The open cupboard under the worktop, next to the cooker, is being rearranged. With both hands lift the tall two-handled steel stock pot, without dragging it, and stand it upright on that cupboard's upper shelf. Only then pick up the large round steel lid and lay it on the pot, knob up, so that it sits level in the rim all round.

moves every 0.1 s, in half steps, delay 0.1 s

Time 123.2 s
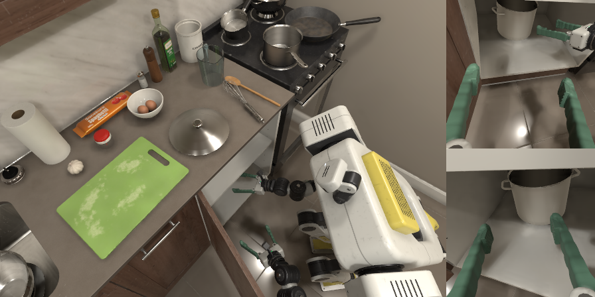C555 R500844430412537531534500594092e642807421 L519822350457550575587500550124e597812237

R500502500e503524496 L500536500e504532503
Re503522496 L500534500e506528503
Re501518497 L500530500e507524505
Re501514497 L500526500e506518503
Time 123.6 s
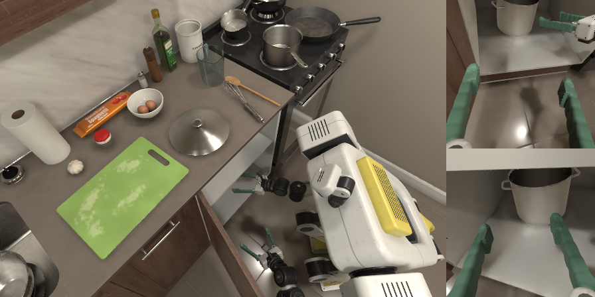C555 R500844430412537531534500594092e643813420 L519830350457550575587500550124e598820237

Re501512497 L500522500e506514503
L500518500e506510503
L500512500e506506503
Le504502503
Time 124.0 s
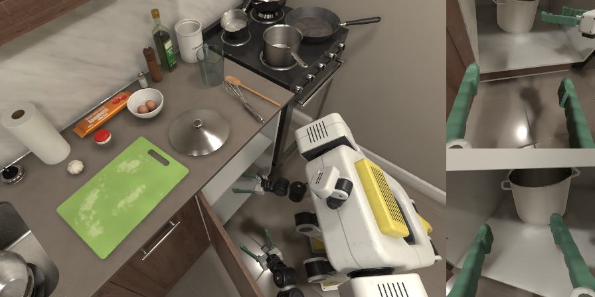C555 R500844430412536531534500594092e643816420 L519834350457550575587500550124e600823238

hold
hold
hold
hold
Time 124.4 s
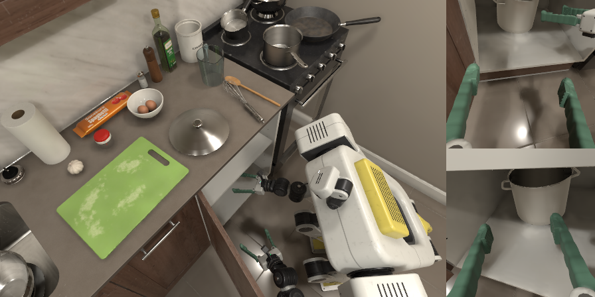C555 R500844430412536531534500594092e643816420 L519834350457550575587500550124e600824238

hold
hold
hold
hold
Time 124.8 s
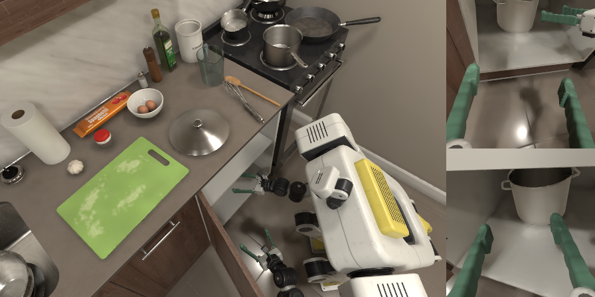C555 R500844430412536531534500594092e643816420 L519834350457550575587500550124e600824238

hold
hold
hold
hold
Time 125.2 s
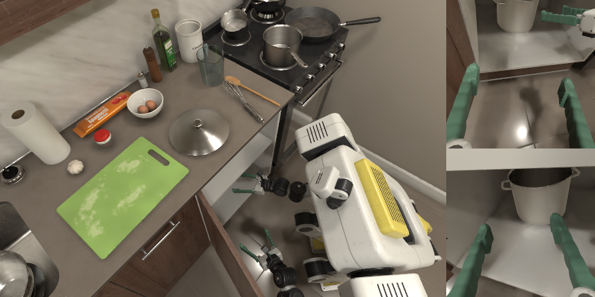C555 R500844430412536531534500594092e643816420 L519834350457550575587500550124e600824238

hold
hold
R471510535494512506500
R444520568490526510500
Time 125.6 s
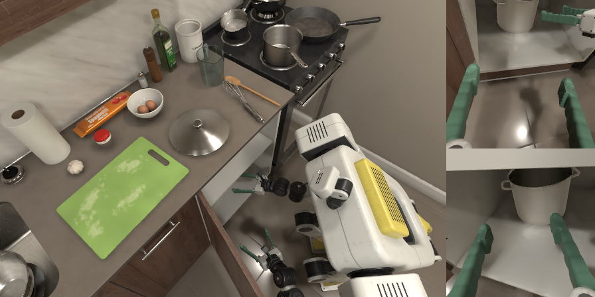C555 R499844431412536532535501594092e643816420 L519834350457550575587500550124e600824238

R435524580488532511500 L500502500
R440522580486532512500
R440520582489532513500
R439518583491532512500
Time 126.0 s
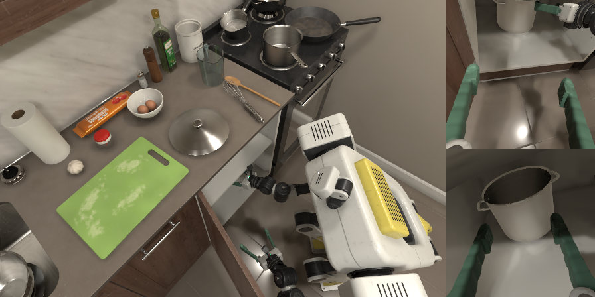C555 R485849449419531549555514582092e626824416 L519834350457550575587500550124e600824238

R439516583493534513500 L500500500
R439512583496534514500
R441506584500534512500
R445500582500536509500
